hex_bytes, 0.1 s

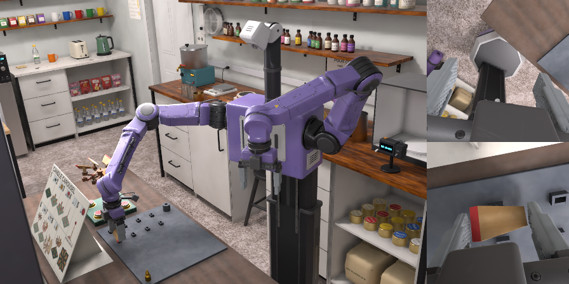R -431 939 1430, -1 100 0, -58 -1 81, 70. L 101 630 1164, 0 100 0, -91 0 41, 94. Base. Camera 987, -2 38 93, 100 7 0

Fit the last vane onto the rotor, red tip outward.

80080080080080080072F800800800800800800000800800800
